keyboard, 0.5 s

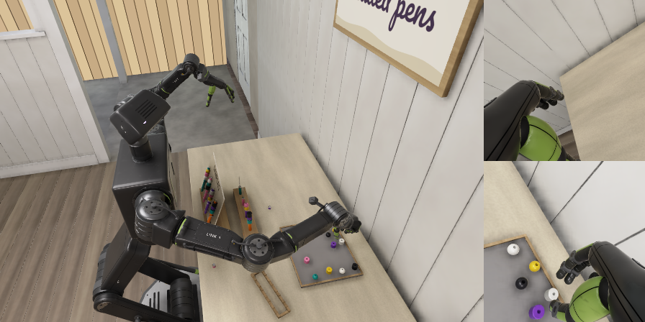R 330 967 775, -1 100 0, 75 1 67, 30, tips 15 24 124, 23 69 125, 7 69 125, -10 40 66, -21 39 59. L -132 688 1325, 0 100 0, -95 0 -30, 96, tips 15 12 123, 21 -106 124, 4 -106 125, -13 -107 122, -28 -104 102. Base. Camera 1035, -3 62 79, 100 5 0

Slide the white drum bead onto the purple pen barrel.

R> d6 f13 s2 e1
